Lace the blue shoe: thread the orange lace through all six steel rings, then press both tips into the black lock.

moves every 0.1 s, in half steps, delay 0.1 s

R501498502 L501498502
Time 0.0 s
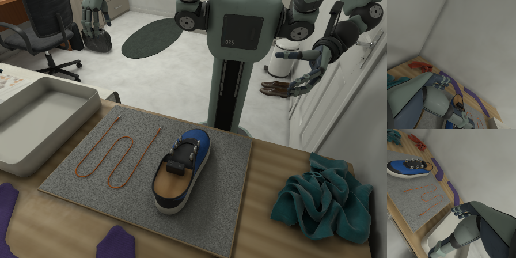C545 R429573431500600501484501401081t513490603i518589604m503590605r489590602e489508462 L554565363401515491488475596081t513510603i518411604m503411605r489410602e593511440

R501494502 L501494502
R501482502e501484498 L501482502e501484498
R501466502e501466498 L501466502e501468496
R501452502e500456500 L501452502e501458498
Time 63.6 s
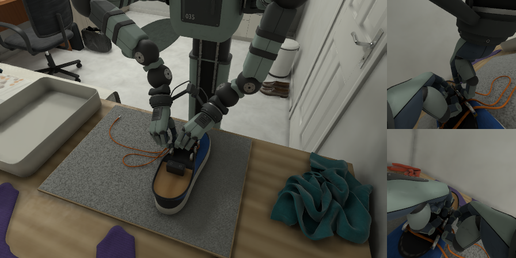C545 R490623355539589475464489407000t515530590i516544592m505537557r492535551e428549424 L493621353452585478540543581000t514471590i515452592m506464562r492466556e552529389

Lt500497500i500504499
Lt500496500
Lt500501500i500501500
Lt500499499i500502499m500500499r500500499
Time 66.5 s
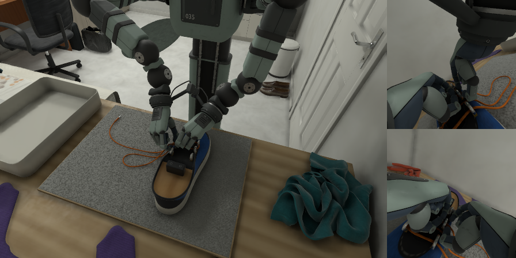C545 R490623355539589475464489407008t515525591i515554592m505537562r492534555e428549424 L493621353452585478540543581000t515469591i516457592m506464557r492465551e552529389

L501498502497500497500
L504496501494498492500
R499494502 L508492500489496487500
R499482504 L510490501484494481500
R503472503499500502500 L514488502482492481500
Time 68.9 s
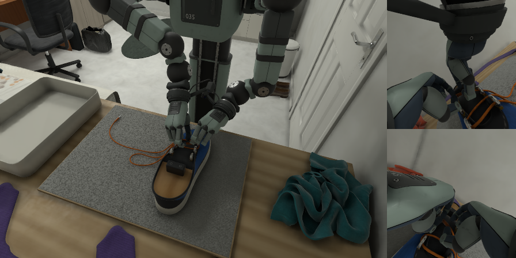C545 R499617352526591468467477408007t515525591i515554591m505537562r492534555e442545419 L503616350452578461534558574000t515469591i516457592m506463557r492465551e548530389

L499498504
hold
hold
hold
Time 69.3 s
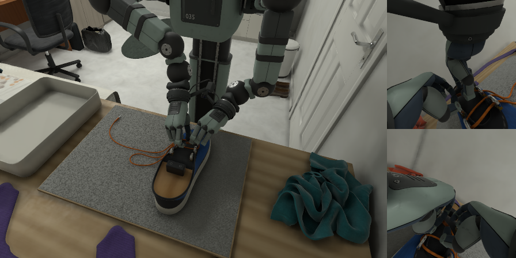C545 R499617352526591468467477408007t515525591i515554591m505537562r492534555e442544419 L503615350452578461534558574000t515469591i516457592m506463557r492465551e548530389

hold
hold
R501502502
R501504504
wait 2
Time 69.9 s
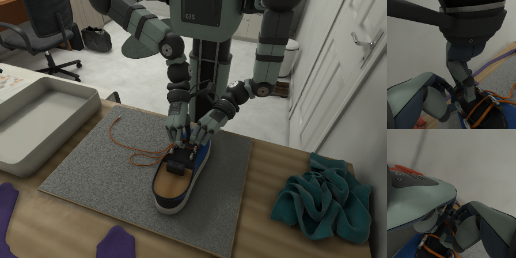C545 R499618352526591468467477408007t515525591i515554591m505537562r492534555e442545419 L503615350452578461534558574000t515469591i516457592m506463557r492465551e548530389

hold
Rt499503500i500497500
Rt500504500i501495500
hold
Ri500495500
Rt500502500i500495500
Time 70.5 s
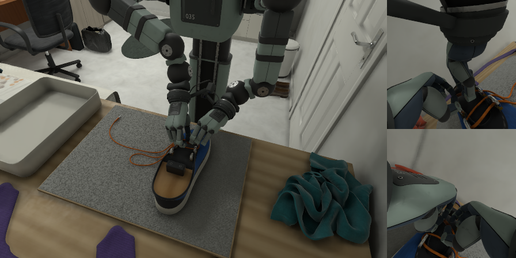C545 R499618353526591468467477408002t515528591i515550591m505537562r492534555e442545419 L503615350452578461534558574000t515469591i516457592m506463557r492465551e548530389

Rt500502500
Rt500503500i501495500
Rt500504500
Rt500502500i500499500
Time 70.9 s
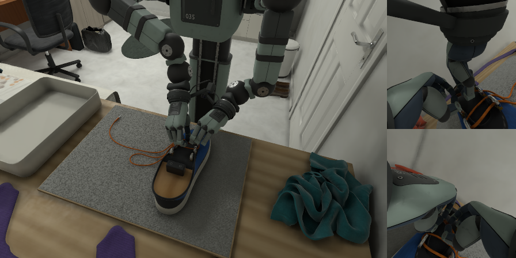C545 R499618353526591468467477408000t515531591i516545592m505537562r492534555e442545419 L503615350452578461534558574000t515469591i516457592m506463557r492465551e548530389

Rt500502498i500498498r500500499
Rm500500498r500500498
Rt501503498i501496498m500500497
Rr500500498
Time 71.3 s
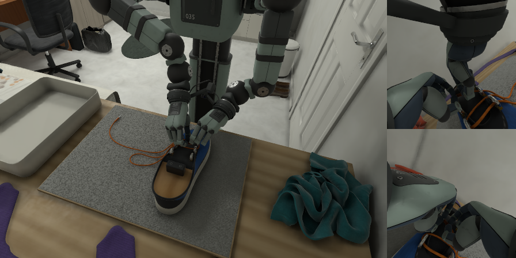C545 R499618353526591468467477408000t515531591i516545592m505537562r492534555e442545419 L503615350452578461534558574000t514469591i516457592m506463557r492465551e548530389

Rm500500497r500500498
hold
hold
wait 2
Lt500499500i500502499
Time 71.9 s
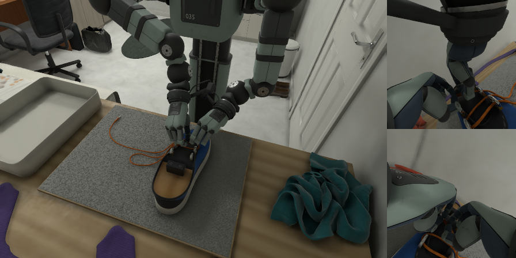C545 R499618353526591468467477408000t515531591i516545592m505537557r492534552e442545419 L503615350452578461534558574000t514469591i516457592m506463557r492465551e548530389

Lt501500500i500501500
Lt500501500i500499500
Rt500504498r500501499 Lt500501500
Lt500502500i500498500
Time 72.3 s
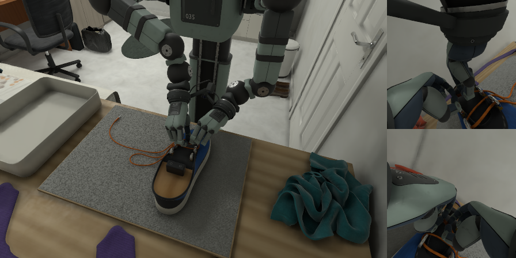C545 R499618353526591468467477408000t515531591i516545592m505537557r492534552e442545419 L503615350452578461534558574000t515469591i516457592m506463557r492465551e548530389

Li500498500
Lt500505500i500494500m500500501r500500501
Lt500507500i499491500m500500503r500500502
Lt500505500m500500504r500501503
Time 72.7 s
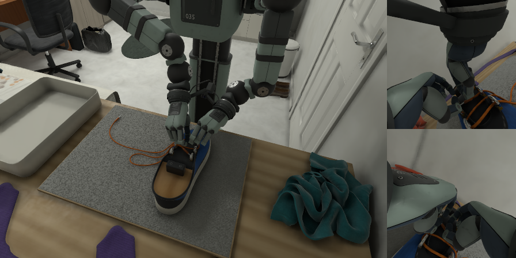C545 R499618353526591468467477408000t515533590i516543591m505537557r492535551e442545419 L503615350452578461534558574000t515471591i516455592m506463557r492465551e548530389

Lt500502500m500500504r500501503
Lt500499500r500500503
Lr500500502
Li499500499
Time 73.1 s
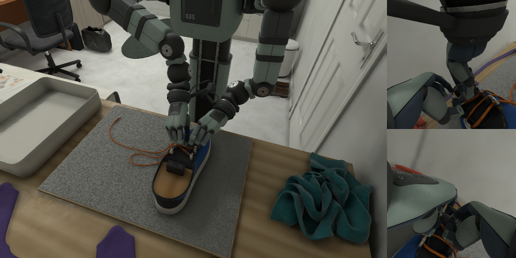C545 R499618353526591468467477408000t515533590i516543591m505537557r492535551e442545419 L503615350452578461534558574008t514476591i515447592m506464562r492466555e548530389

hold
L505498503501502502500
L512496501504506509500
R499500502499502504500 L519496497506510516500e537526487
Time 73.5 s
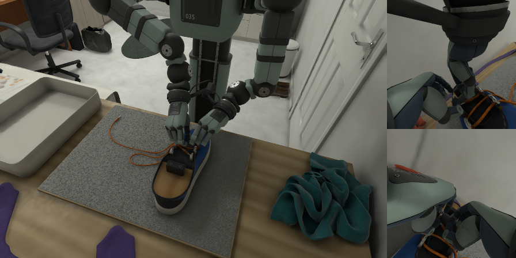C545 R499618353526591468467477408000t515533590i516543591m505537557r492535551e442545419 L503615350450578462534558575007t514475591i515447591m506464562r492466555e549531389

R499500502501502511500 L524498494509514521500e562534483
R497500503506504518500 L526500494510516525500e574540484
R495500505506506524500 L519506499511516528500e571548488
R495502505506506526500 L512512501512516526500e558554492
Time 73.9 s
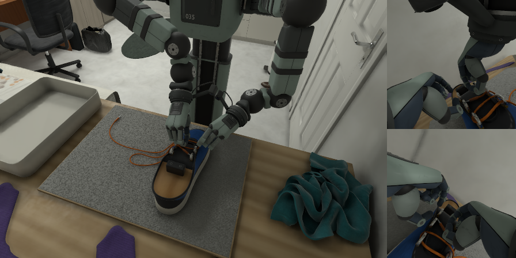C545 R498618353518593469468476408000t515533590i516543591m505537557r492535551e445545418 L507615349437572472532558575007t514475591i515447591m506464562r492466555e560537386

R493502504506506526500 L504514501510516525500e547558496
R495504505504506526500 L499516504509514523500e544560499
R499510504498504524500 L499514504508510519500e539552502
R501514504494502517500 L501510504507508514500
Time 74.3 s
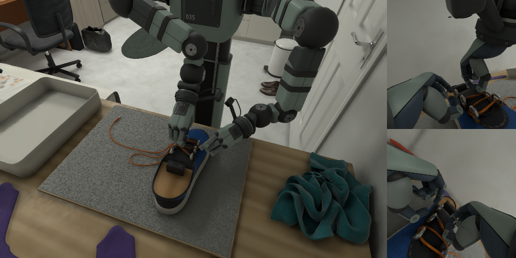C545 R497620353496596472469472409000t515533590i516543591m505537557r492535551e456545417 L508618349420559486530558576007t514475591i515447591m506464562r492466555e572549385

R501510504494500509500 L499504502e520524503
Le516512502
L497500503500500500500
hold
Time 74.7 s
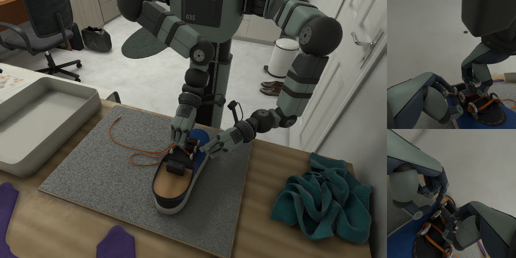C545 R497622353491595469471467410000t515533590i516543591m505537557r492535551e461548417 L508620349417555490529557577007t514475591i515447591m506464562r492466555e577554386

R499498502
hold
Re488518499
Re471544499
R497500503e465562501
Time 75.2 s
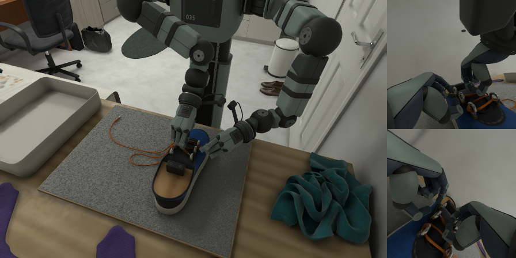C545 R497622353491595469471468410000t515533590i516543591m505537557r492535551e460549417 L508620349417555490529557577007t514475591i515447591m506464562r492466555e577554386

R497502503e468566504
Re473566509
Re476566512
Re478562515
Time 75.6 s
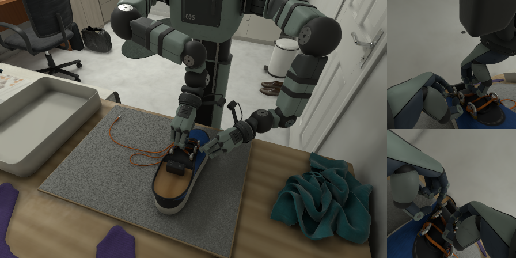C545 R497622353491595469471468410000t515533590i516543591m505537557r492535551e453563417 L508620349417555490529557577007t514475591i515447591m506464562r492466555e577554386

R501500504e481560518
Re482556520
Re484550521
Re485542519
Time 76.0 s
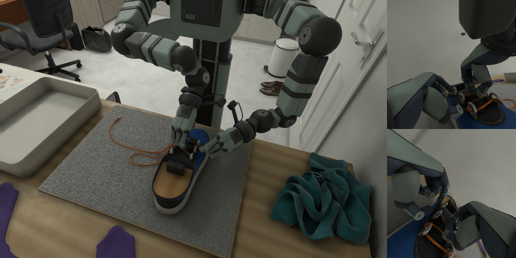C545 R497622353491595469470468410000t515533590i516543591m505537557r492535551e449576421 L508620349417555490529557577007t514475591i515447591m506464562r492466555e577554386

Re485536519
Re485530519
Re486524515
Re488520513
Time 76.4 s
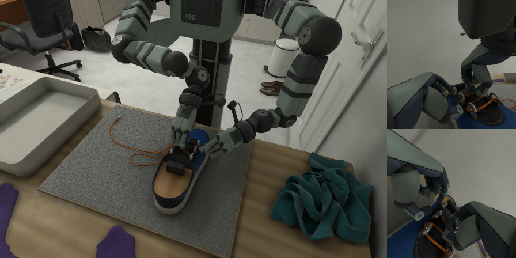C545 R497622353491595469470468410000t515533590i516543591m505537557r492535551e446585426 L508620349417555490529557577007t514475591i515447591m506464562r492466555e577554386

Re491518512
R499498502500502500500t500501500e496516509
R499500502500510500500t500499500i500502500m500500501r500500501e509510504
R502500501501518498500t500495501i499508501m500500504r500499503
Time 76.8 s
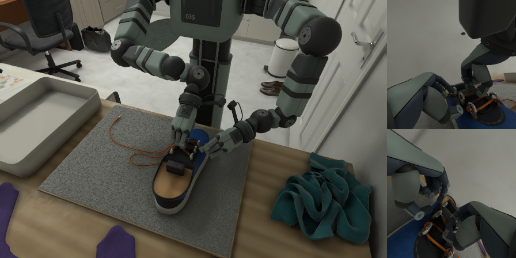C545 R497622353490595469469468410000t515533590i516543591m505537557r492535551e444590429 L508620349417555490529557577007t514475591i515447591m506464562r492466555e577554386

R502500499502526494500t500493501i499510501m500500505r500499504
R502500499502532494500i499508500
R502500499502534494500i499505500r500500502
R501498498502534494500i499502500
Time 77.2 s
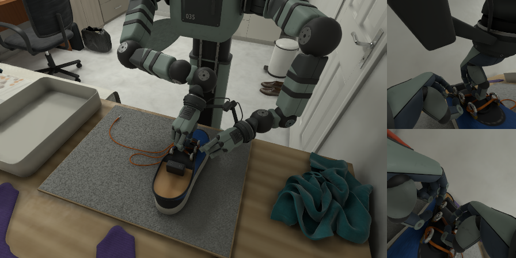C545 R497622353488595473453470417004t515527591i516552592m505537562r492534554e451591428 L508620349417555490529557577007t514475591i515447591m506464562r492466555e577554386

R501498498502534494500
R501498498502530494500
R502498501501520496500
R499500502501510498500
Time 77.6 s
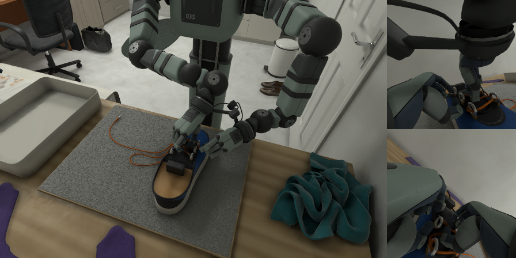C545 R498622352486596477434474429007t515526591i515553592m505537562r492534555e460589426 L508620349417555490529557577007t514475591i515447591m506464562r492466555e577554386

hold
hold
hold
hold
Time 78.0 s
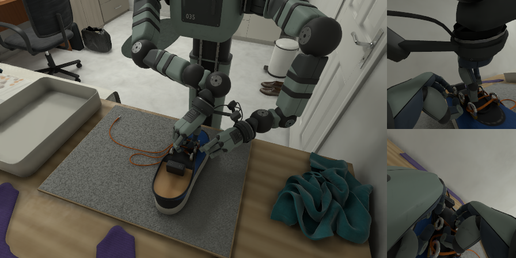C545 R498623352486597479429475434007t515526591i515553592m505537562r492534555e462589426 L508620349417555490529557577007t514475591i515447591m506464562r492466555e577554386

hold
R498502501
R494504500
R494504500
R496504501
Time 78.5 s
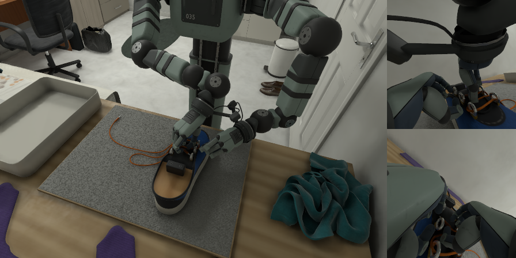C545 R497623351486597479429475434007t515526591i515553592m505537562r492534555e461589426 L508620349417555490529557577007t514475591i515447591m506464562r492466555e577554386

R496502501
hold
L499498502
hold
